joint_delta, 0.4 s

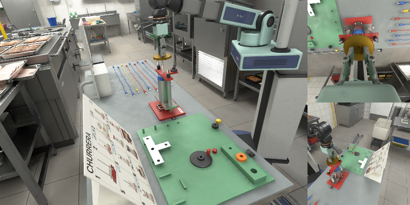R joints -36 105 85 85 0 -105 7, 545 356 327, 0 0 -100, 49 -87 0, 25. Torso joints 703. Base. Camera 372 1265 568, 22 -84 -49, -97 -20 -9

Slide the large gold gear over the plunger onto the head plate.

R498492498498497512506475 B500500500
